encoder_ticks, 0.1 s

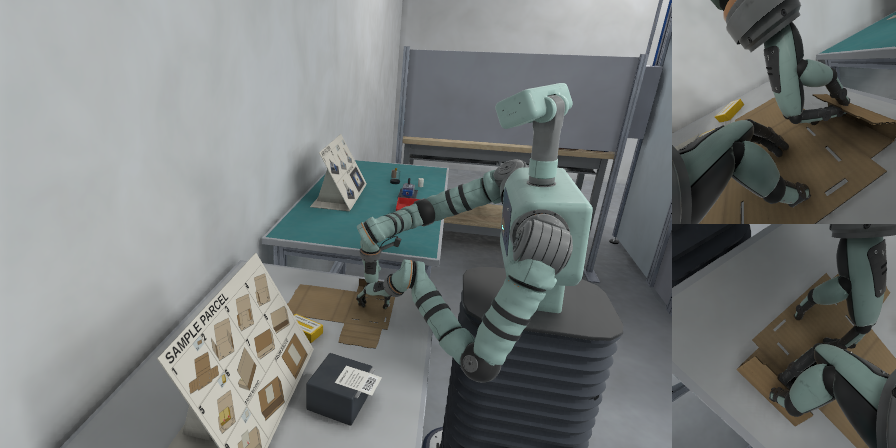R joints 61 21 -57 85 102 -130 23, 437 -76 39, 0 -71 -70, 0 70 -71, 0, tips 13 32 103, 17 40 105, 3 41 103. L joints 18 14 -36 115 29 -89 80, 421 20 16, 5 -35 -94, -100 0 -6, 50, tips 13 -8 105, 17 -71 105, 3 -71 105. Torso joints 289. Base. Camera 263 1248 787, 21 -90 -38, -97 -23 2
2745,2286,1396,3011,3213,565,2313,0,13,32,103,17,40,105,3,41,103,2249,2206,1637,3358,2376,1034,2957,50,13,-8,105,17,-71,105,3,-71,105,289,0,0,2048

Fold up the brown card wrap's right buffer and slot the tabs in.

2758,2282,1395,3006,3229,562,2319,0,18,62,86,15,17,90,4,34,99,2245,2211,1628,3344,2358,1061,2953,58,8,-3,104,17,-70,105,3,-74,107,289,0,0,2048
